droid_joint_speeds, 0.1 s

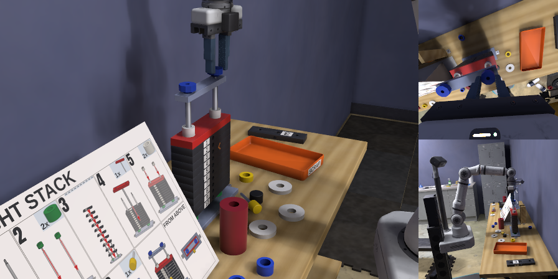R joints 17 12 88 0 80 -168, 529 -142 1144, 1 0 -100, -49 -87 0, 31. Torso joints 439. Camera 347 801 1378, 19 -90 -39, -98 -21 0

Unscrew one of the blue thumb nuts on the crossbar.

[-0.01, 0.00, 0.00, -0.04, 0.01, 0.10, 0.62, 0.000]
